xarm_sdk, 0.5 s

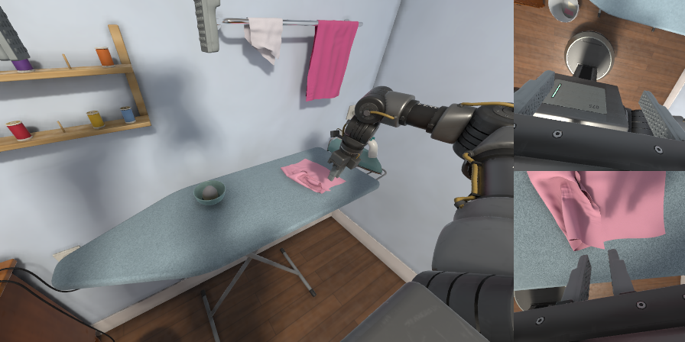R 491 -576 956, 20 2 -98, 10 -100 0, 24. L 313 -41 1390, 0 0 -100, 0 -100 0, 110. Camera 126 -43 1391, 71 -39 -58, -48 -88 0
right.set_servo_cartesian([491.2, -575.6, 956.2, -179.8, -11.6, 5.4])
right.set_gripper_position(184)
left.set_servo_cartesian([312.8, -40.8, 1390.2, -180.0, -0.1, 0.0])
left.set_gripper_position(850)

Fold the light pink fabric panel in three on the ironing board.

right.set_servo_cartesian([550.4, -574.6, 917.4, -179.6, -10.1, 3.0])
left.set_servo_cartesian([314.2, -40.3, 1389.9, -180.0, 0.0, -0.1])
